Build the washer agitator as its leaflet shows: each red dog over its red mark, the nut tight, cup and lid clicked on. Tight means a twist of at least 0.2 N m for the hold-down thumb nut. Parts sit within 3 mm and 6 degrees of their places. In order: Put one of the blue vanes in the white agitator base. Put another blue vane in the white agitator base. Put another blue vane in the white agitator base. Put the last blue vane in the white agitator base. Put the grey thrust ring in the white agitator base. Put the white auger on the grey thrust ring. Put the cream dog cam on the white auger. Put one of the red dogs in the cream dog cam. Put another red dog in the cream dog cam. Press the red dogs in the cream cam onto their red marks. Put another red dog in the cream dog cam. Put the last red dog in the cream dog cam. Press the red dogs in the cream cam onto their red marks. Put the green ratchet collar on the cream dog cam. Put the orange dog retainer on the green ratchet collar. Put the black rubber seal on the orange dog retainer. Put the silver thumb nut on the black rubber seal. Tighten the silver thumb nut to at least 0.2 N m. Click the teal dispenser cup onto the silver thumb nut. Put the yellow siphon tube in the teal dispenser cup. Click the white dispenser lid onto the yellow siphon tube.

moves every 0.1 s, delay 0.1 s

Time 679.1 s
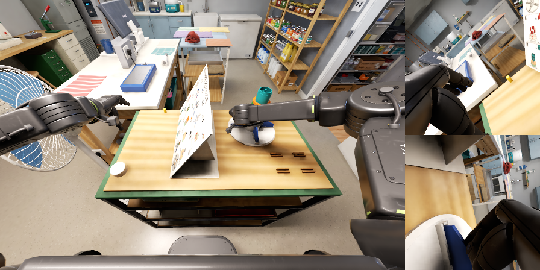C548 R544615376543586526460493592000t518537567i514540605m505537562r491534556l481532550e589543303 L430578342500594534500534406080t513511603i518412605m503411605r490410602l476412585e374550254 E500549

R501472505500502500500
R505476507500508498500
R510486511499514497500
R513494515499520496500
R515498517498522495500
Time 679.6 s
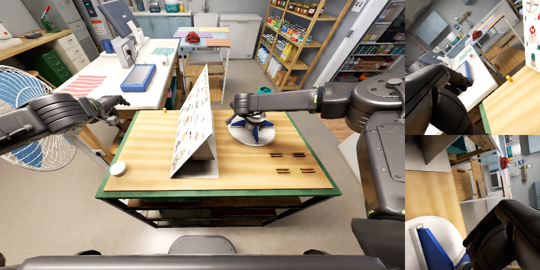C548 R546607380547586521469494595000t518537567i514540605m505537562r491534556l481532550e585539304 L430578342500594534500534406080t513511603i518412605m503411605r490410602l476412585e374550255 E500549

R515499518498523495500
R516500518498523495500
R516500517498524495500
R516499517498524495500
R516499517498524495500
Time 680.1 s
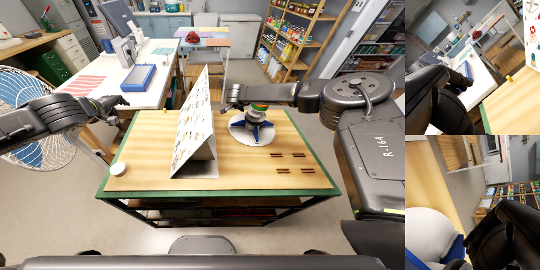C548 R553607387556583501501498600000t518537567i514540605m505537562r491534556l481532550e572543309 L431578342500594534500534406080t513511603i518412605m503411605r490410602l476412585e374550254 E500549

R515499516498522496500
R511500511499516497500
hold
hold
hold
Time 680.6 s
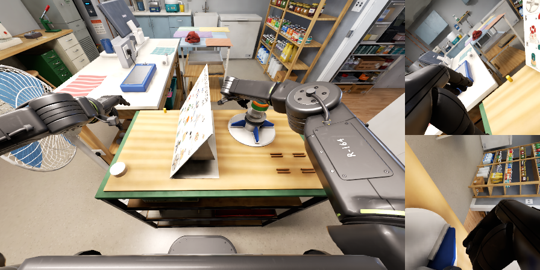C548 R557606391558580485524500597000t518537567i514540605m505537562r491534556l481532550e562548311 L431579342500594534500534406080t513511603i518412605m503411605r490410602l476412585e374550254 E500549

hold
R501500499500500500500
hold
hold
R501499498
hold
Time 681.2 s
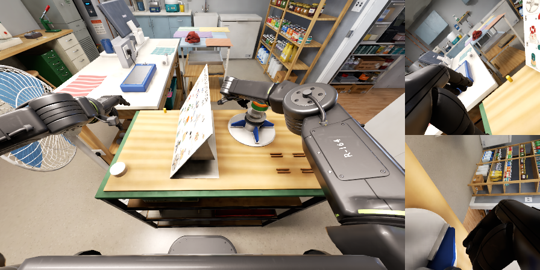C548 R557607392558580485525500597000t518537567i514540605m505537562r491534556l481532550e561549311 L431578342500594534500534406080t513511603i518412605m503411605r490410602l476412585e374550254 E500549

hold
R501509498
R501518498
R501523498
R501522498
R503516498
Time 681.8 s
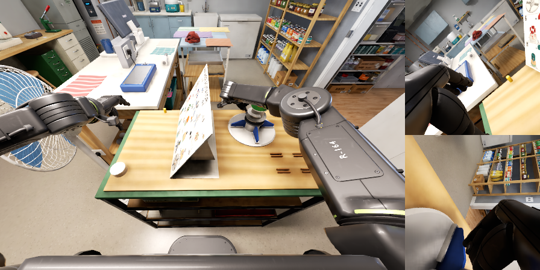C548 R557613391558580485525500597000t518537567i514540605m505537562r491534556l481532550e560552311 L431579342500594534500534406080t513511603i518412605m503411605r490410602l476412585e374550254 E500549

R506508498
R508503498
R508501498
R507500499
R506499499
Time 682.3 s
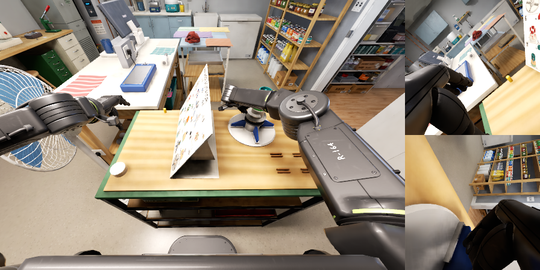C548 R560615391558580485525500597000t518537567i514540605m505537562r491534556l481532550e562553311 L431578342500594534500534406080t513511603i518412605m503411605r490410602l476412585e374550254 E500549

R505499499
hold
R501499498
R497498498
R493494498
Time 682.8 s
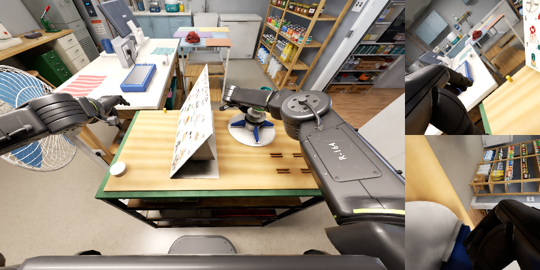C548 R560615391558580485525500597000t518537567i514540605m505537562r491534556l481532550e562553311 L430578342500594534500534406080t513511603i518412605m503411605r490410602l476412585e374550254 E500549

R491488499
R492479499
R495473499
R499477498
R500486498
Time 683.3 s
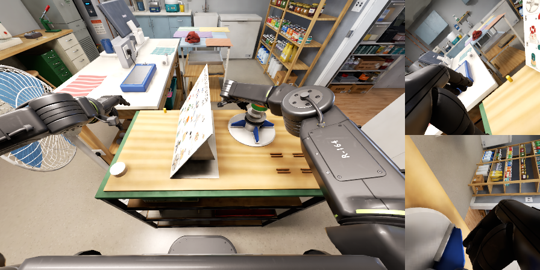C548 R557608391558580485525500597000t518537567i514540605m505537562r491534556l481532550e562549311 L431579342500594534500534406080t513511603i518412605m503411605r490410602l476412585e374550254 E500549

hold
hold
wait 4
R502499498
hold
hold
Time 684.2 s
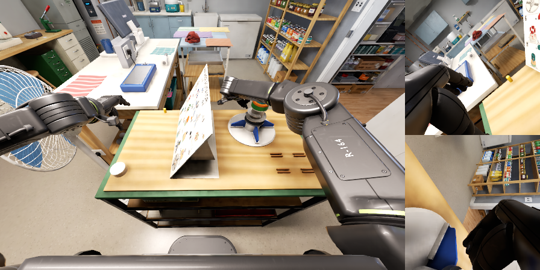C548 R557606391558580485525500597000t518537567i514540605m505537562r491534556l481532550e562548311 L431578342500594534500534406080t513511603i518412605m503411605r490410602l476412585e374550254 E500549

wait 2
Lr500502500
Li501499500m501500500r500517501l501507504
Li502499500r501544489l503531505
Lm502500500r502552464l506551489
Li501499500r502535456l505544466
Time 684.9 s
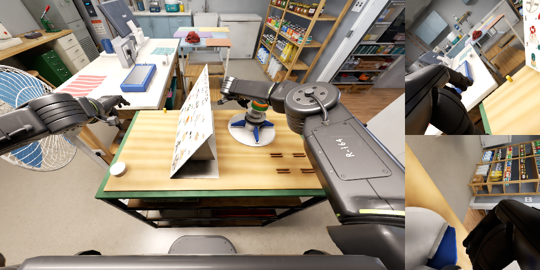C548 R557606391558580485525500597000t518537567i514540605m505537562r491534556l481532550e562548311 L431579342500594534500534406080t513511603i519411604m504411605r490444597l478434592e374550254 E500549

Lr501511467l503522463
Ll501504476
hold
hold
hold
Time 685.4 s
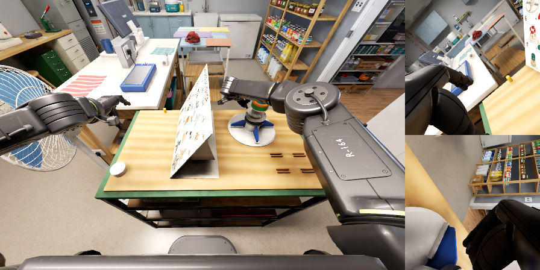C548 R557606391558580485525500597000t518537567i514540605m505537562r491534556l481532550e562548311 L431578342500594534500534406080t513511603i520411604m506411605r491466556l482468551e374550254 E500549

hold
R509481510501498504500 L484500507t499491501i500507501m500505500l500499499
R517463521502496509500 L466501516500499500500t499485501i500513501m500510500
R524449530503495512500 L452501523t500485501i500513501m500512500
R527445531503495514500 L450501524t500488500i500511500m500512500
R532452521503494514500 L463500517t500487500i500511500m500512500
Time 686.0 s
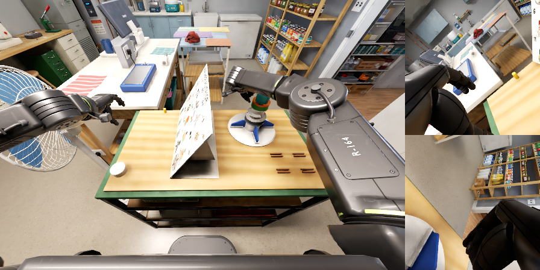C548 R562596398551585488521501598000t518537567i514540605m505537562r491534556l481532550e563545311 L420579347500594534501534406060t513496605i520424606m505422605r491466556l482467550e373550251 E500549

R540462507504494514500 Lt500486500i500511500m500512500
R550475489504494514500 L493499503t500494500i500511500m500512500
R558487474503495515500 Lt500497500i500505500m500507500
R562494464502495515500 Lt500497500i500505500m500505500
R561498459502494515500 Lm500503500
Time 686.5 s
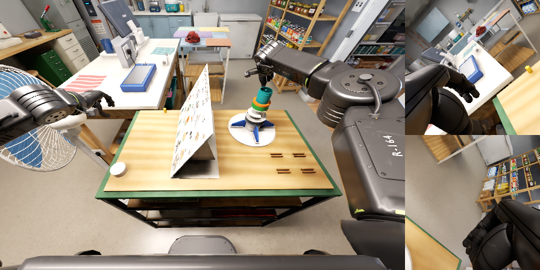C548 R582584397533594496513500599000t518537567i514540605m505537562r491534556l481532550e586538303 L413579351500594534501534406031t513482605i520439606m505439605r491466556l482467550e373551250 E500549

R556501455501494515500 Lt501494499i500505499m500504499r500500499
R550505450501494515500 Lt500499500i500501500m500501500
R540510444501495515500
R532515438501495515500
R525519434500495515500
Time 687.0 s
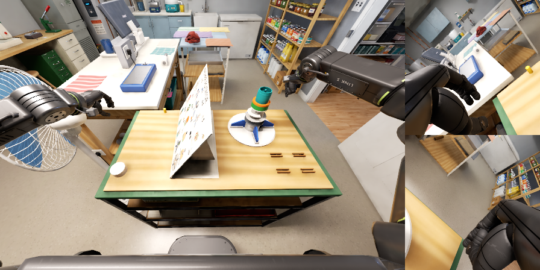C548 R600586378513599500505499600000t518537567i514540605m505537562r491534556l481532550e614541281 L413579351500594534501534406025t513480605i520442606m505441605r491466555l482467550e373551250 E500549

R520519436499495514500
R514515453499496511500
R507508473
R502504488
hold
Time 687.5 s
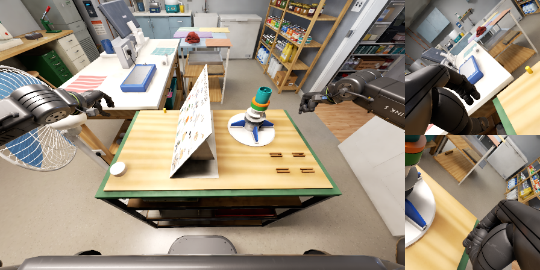C548 R605592361500600501500499600000t518537567i514540605m505537562r491534556l481532550e624546265 L412579352500594534501534406026t513480605i520442606m505441605r491466555l482467550e372551250 E500549

hold
hold
B499498495
B497493482
B494485465
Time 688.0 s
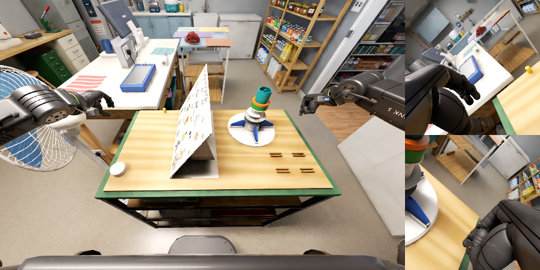C548 R605592361500600500500500600000t518537567i514540605m505537562r491534556l481532550e626546262 L413580351500594534501534406026t513480605i520442606m505441605r491466555l482467550e374551251 E500549

B491479450
B489475441
B488475439
B489477444
B491481454
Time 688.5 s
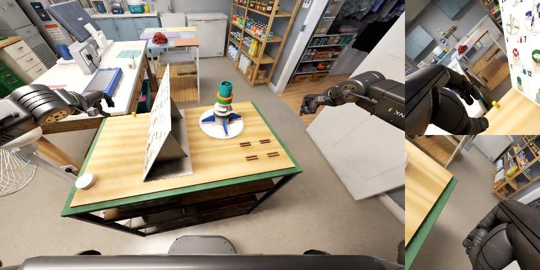C548 R605592361499600500500500600000t518537567i514540605m505537562r491534556l481532550e623546264 L412579351500594534501534406026t513480605i520442606m505441605r491466555l482467550e371551250 E500549

B494487470
B498495488
hold
hold
hold
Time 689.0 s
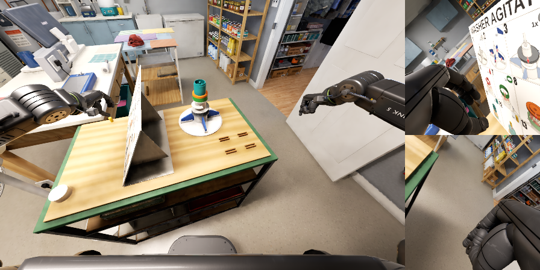C548 R605592361500600500500500600000t518537567i514540605m505537562r491534556l481532550e624546265 L412579352500594534501534406026t513480605i520442606m505441605r491466555l482467550e372551250 E500549

hold
hold
hold
hold
hold
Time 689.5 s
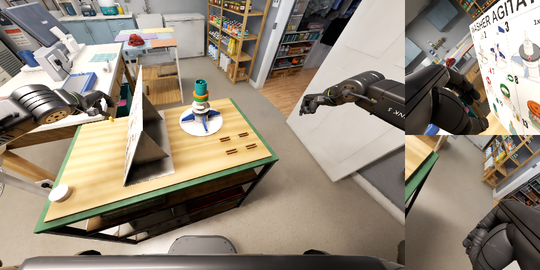C548 R605592361500600500500500600000t518537567i514540605m505537562r491534556l481532550e624546264 L412579351500594534501534406026t513480605i520442606m505441605r491466555l482467550e372551250 E500549

hold
hold
L487509512497497500500
L474520525493494500500
L464528536490492499500
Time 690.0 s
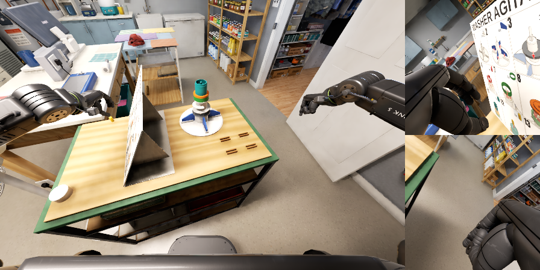C548 R605592361500600500500500600000t518537567i514540605m505537562r491534556l481532550e624546265 L409582355499595531503531405026t513480605i520442606m505441605r491466555l482467550e373551253 E500549

L460531539489491499500
L458532540489490499500
L458532540489490499500
L458532540489490499500
L458532540489490499500
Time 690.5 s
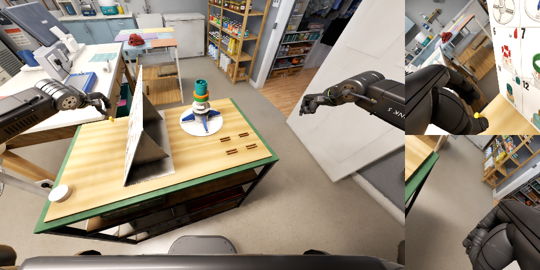C548 R605592361500600500500500600000t518537567i514540605m505537562r491534556l481532550e624546264 L393595370499599515516515402026t513480605i520442606m505441605r491466555l482467550e378552268 E500549

L458532540489490499500
L460532539490490498500
L467532532492492499500
L476531523495494499500
L485523513497496500500
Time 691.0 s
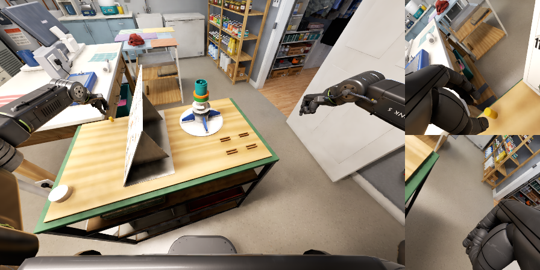C548 R605592360500600500500500600000t518537567i514540605m505537562r491534556l481532550e624546264 L378608384501600501528501404026t513480605i520442606m505441605r491466555l482467550e392557287 E500549

hold
hold
hold
hold
hold
L501502499
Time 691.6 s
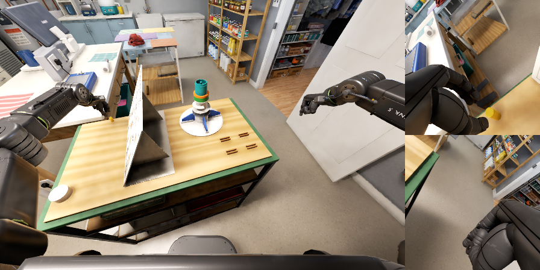C548 R605592360500600500500500600000t518537567i514540605m505537562r491534556l481532550e624546264 L376612386500600500530500404026t513480605i520442606m505441605r491466555l482467550e396559291 E500549

L501505500501500501500
L501512500
L500518500
L500521500
L501520499
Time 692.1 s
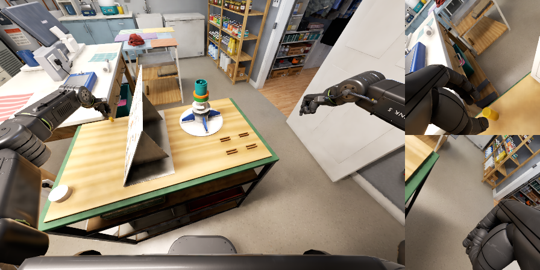C548 R605592361500600500500500600000t518537567i514540605m505537562r491534556l481532550e624546264 L376617387500600500530500404026t513480605i520442606m505441605r491466555l482467550e397562291 E500549

L500513499
hold
hold
L501500498
hold
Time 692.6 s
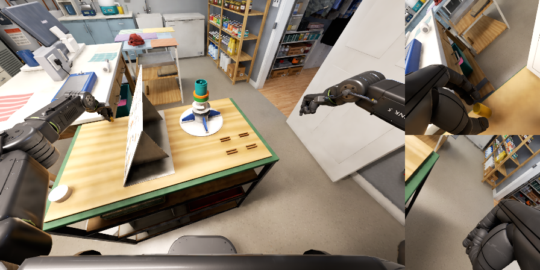C548 R605592360500600500500500600000t518537567i514540605m505537562r491534556l481532550e624546264 L376620387500600500530501404026t513480605i520442606m505441605r491466555l482467550e398563292 E500549

hold
hold
Lt500495500i500506500m500505500
hold
Lt500495500i500507500m500505500
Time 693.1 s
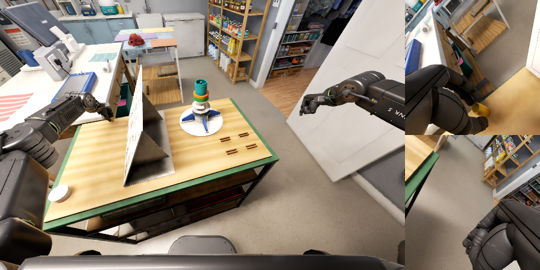C548 R605592360500600500500500600000t518537567i514540605m505537562r491534556l481532550e624546264 L376620387500600500530501404018t513477605i520446606m505445605r491466555l482467550e398563292 E500549

Lt500495500i500506500m500505500
Lt500495500i500506500m500505500
Lt500495500i500507500m500506500
Lt500500499i500502499m500506500
Lm500504499
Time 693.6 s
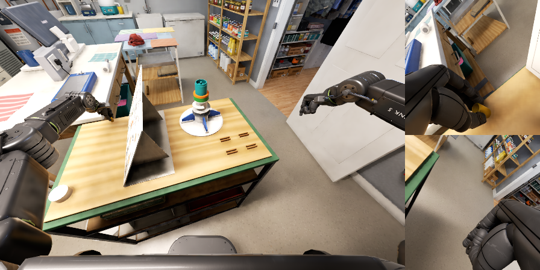C548 R605592361500600500500500600000t518537567i514540605m505537562r491534556l481532550e624546264 L376620387500600501530501404009t512474605i520452607m506452606r491466555l482467550e398563292 E500549

Lt501491498i499506498m500501499
Lt501488497i499507498m500501498r500500498l500500498
Lt501490498i499506499m500501499
Lr500500497l500500498
L501497498m499503499l500500498
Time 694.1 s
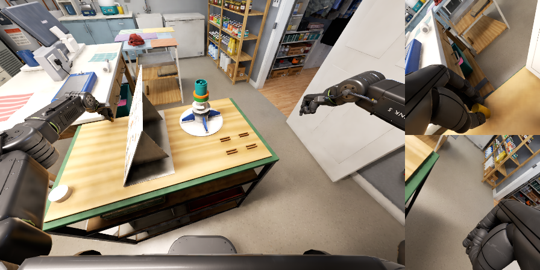C548 R605592360500600500500500600000t518537567i514540605m505537562r491534556l481532550e624546264 L376620387500600501530501404008t512473605i521452607m506451605r491466553l482467548e398563292 E500549

L504485497r500499498e495489497
L509470494
L517454490r500499499l501499499
L524444486t502491498i498507498r500499498l501499498
L529438484t502490497m500503498
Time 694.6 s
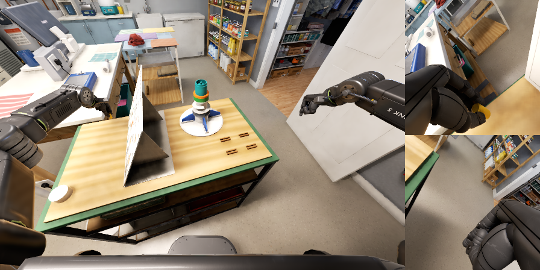C548 R605592360500600500500500600000t518537567i514540605m505537562r491534556l481532550e624546264 L381609385499600501530501404008t512472605i521453607m505452605r492465551l482466546e392556287 E500549

L531435483i498507497r500499498
L532434484l500500499e491472489
L532434484e495472492
L532434483
L532434483
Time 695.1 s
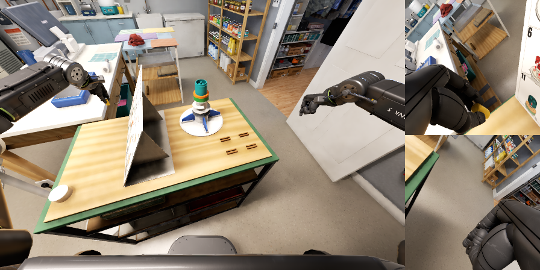C548 R605592361500600500500500600000t518537567i514540605m505537562r491534556l481532550e624546264 L394580378499600501530501405007t512472605i520453606m505452605r492464549l482466544e387545281 E500549

L532434483
L532433483e507467500
L533433483e510459499
L533434483e513452497
L537439485500500500500e517451498
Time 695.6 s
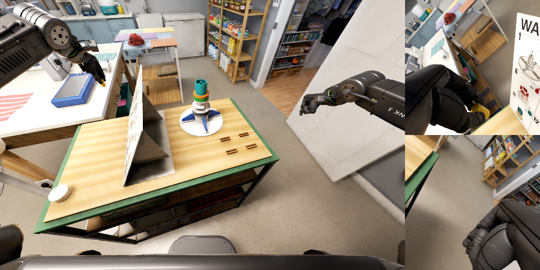C548 R605592361500600500500500600000t518537567i514540605m505537562r491534556l481532550e624546264 L406556373500600501530501404007t512472605i520453606m505452605r492464549l482466544e389532280 E500549

L541448487e521451498
L551464491e526454501
L560479494e531458504
L567490496e534467510
L571496498e535479516
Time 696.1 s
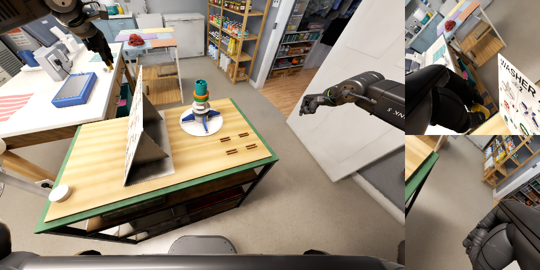C548 R605592361500600500500500600000t518537567i514540605m505537562r491534556l481532550e624546264 L427543370499600501530501404007t512472605i520453606m505452605r492464549l482466544e399514281 E500549

L572499498500500500500e536486521
L573500499e539488522
L572502501e543490523
L571505504e547493524
L568512511e550499526
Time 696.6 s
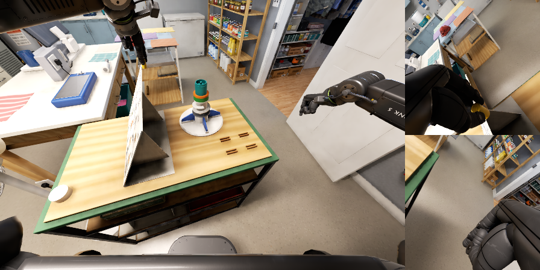C548 R605592361500600500500500600000t518537567i514540605m505537562r491534556l481532550e624546264 L457543371499600501530501405007t512472605i520453606m505452605r492464549l482466544e415508289 E500549

L565519518e554506528
L562525523
L561527526501500500500
L560528527
L559529527
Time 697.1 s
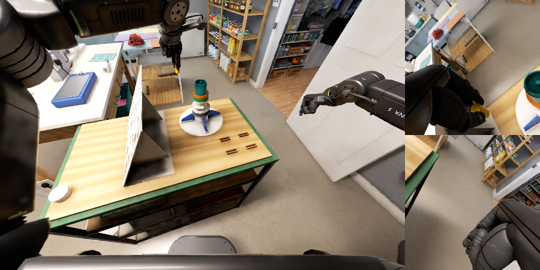C548 R605592360500600500500500600000t518537567i514540605m505537562r491534556l481532550e624546264 L482552380499600500530501405007t512472605i520453606m505452605r492464549l482466544e438513300 E500549

L551531523
L541530518
L525522511
L511512505
hold
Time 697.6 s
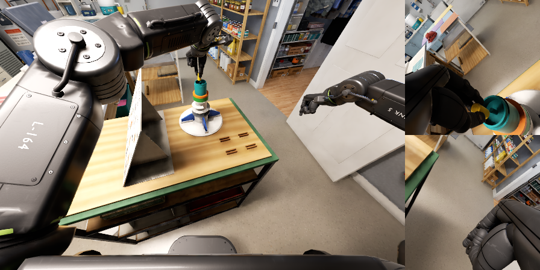C548 R605592360500600500500500600000t518537567i514540605m505537562r491534556l481532550e623546264 L498562387499600501530501405007t512472605i520453606m505452605r492464549l482466544e456523305 E500549

hold
hold
hold
L499500499
Lt503490498i498508498m500503500
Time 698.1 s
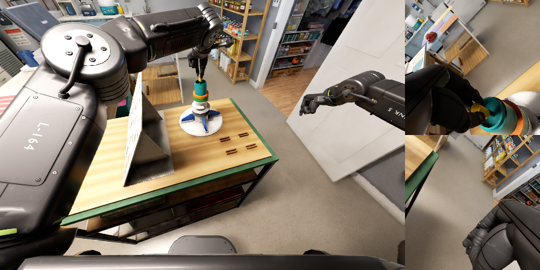C548 R605592360500600500500500600000t518537567i514540605m505537562r491534556l481532550e623546264 L498563388499600501530502405007t512472605i520453606m505452605r492464549l482466544e456524305 E500549

L498500500501500498500
L498501500502500496500
L498502501502500495500
L498503501
L498502500501500497500
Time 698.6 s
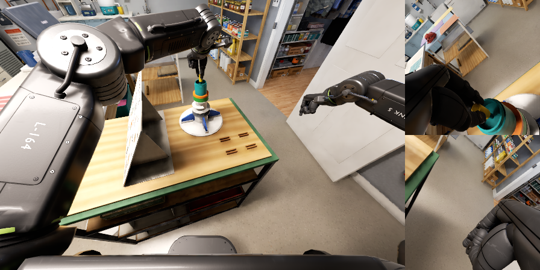C548 R605592360500600500500500600000t518537567i514540605m505537562r491534556l481532550e624546264 L498563388503600503530502405007t513472605i520452607m505452606r492464549l482466544e454524306 E500549

hold
hold
hold
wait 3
L497500499t501490497i498509497
hold
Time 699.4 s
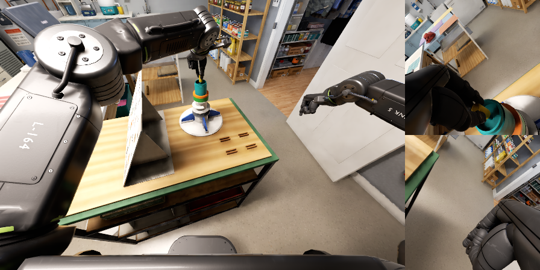C548 R605592360500600500500500600000t518537567i514540605m505537562r491534556l481532550e624546264 L498564389504600504530502405007t513472605i520452607m505452606r492464549l482466544e453524306 E500549

hold
hold
hold
L499500498
L499502497501500501500
L499506497
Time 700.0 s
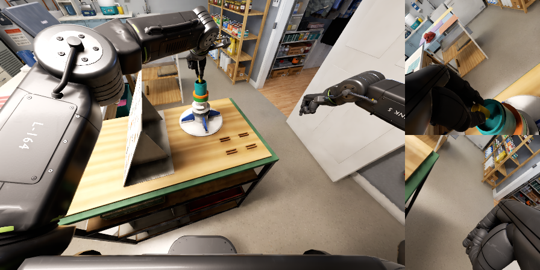C548 R605592360500600500500500600000t518537567i514540605m505537562r491534556l481532550e624546264 L498564389504600504530502405007t512472605i520453607m505452606r492464549l482466544e453524306 E500549

L499509498
L499511498
L498511499
hold
hold
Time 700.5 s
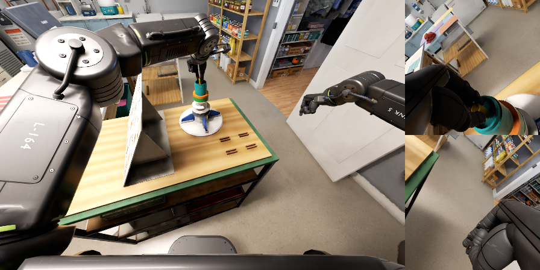C548 R605592360500600500500500600000t518537567i514540605m505537562r491534556l481532550e624546264 L498568388503600504530503405007t512472605i520453607m505452606r492464549l482466544e452525306 E500549

L499501498
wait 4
Lt501495499i499504499m500502499
Lt500501500i500501500m500501500
Li500499500m500499500
Lt500501500i499498500m500498500
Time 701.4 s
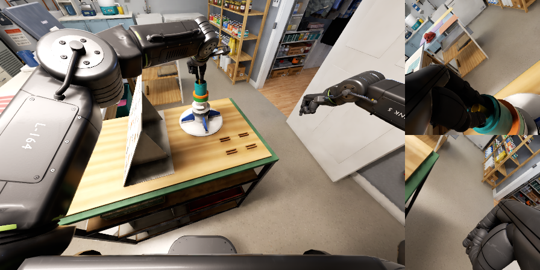C548 R605592360500600500500500600000t518537567i514540605m505537562r491534556l481532550e624546264 L498568389503600504530503405010t512474605i521452607m505451606r492464549l482466544e452525306 E500549

Lt500502500i499497500m500497500
Lt500503500m500497500
Lt501505500i500491499m500493500r500501502l500500501
Lt501502500i500494499m500495500r500501504
Lt501500499m500498499r500500503l500501504
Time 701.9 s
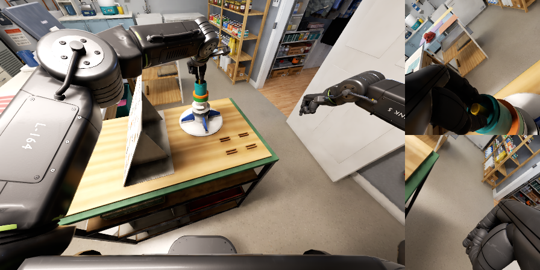C548 R605592360500600500500500600000t518537567i514540605m505537562r491534556l481532550e624546264 L498569388503600504530503405020t512477605i520444606m505445606r492465551l482466545e452525306 E500549

Li500500499r500500503
Ll500501503
Lr500500502l501501502
Ll500500501
Lr500500501l500500501
L499498498r500501501
L498496498
L498491498
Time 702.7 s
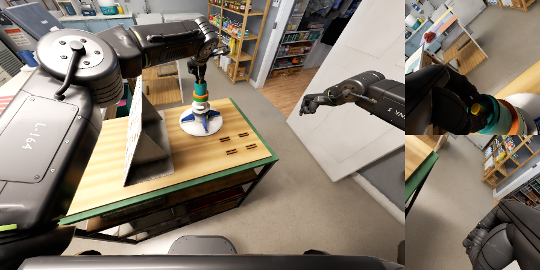C548 R605592360500600500500500600000t518537567i514540605m505537562r491534556l481532550e624546264 L498568388503600504530503405019t513477604i520444605m505445605r492466555l482467550e452525306 E500549

L498485499
L499484499
hold
hold
L499497498
